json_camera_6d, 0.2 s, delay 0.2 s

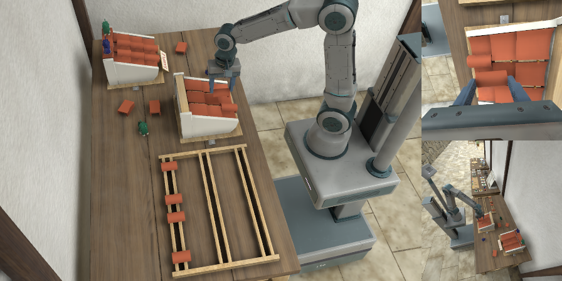R 39 -190 1458, -7 63 77, -98 10 -16, 62. Base. Camera 1169, 1 -62 -79
{"arm": {"position": [0.039, -0.190, 1.458], "rotation": [0.178, 0.769, -0.614, -0.982, 0.097, -0.163], "gripper": 0.062}, "base": [0.000, 0.000, 0.000]}

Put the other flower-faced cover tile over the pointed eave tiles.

{"arm": {"position": [0.052, -0.203, 1.501], "rotation": [0.178, 0.770, -0.613, -0.981, 0.091, -0.169], "gripper": 0.051}, "base": [0.000, 0.000, 0.000]}
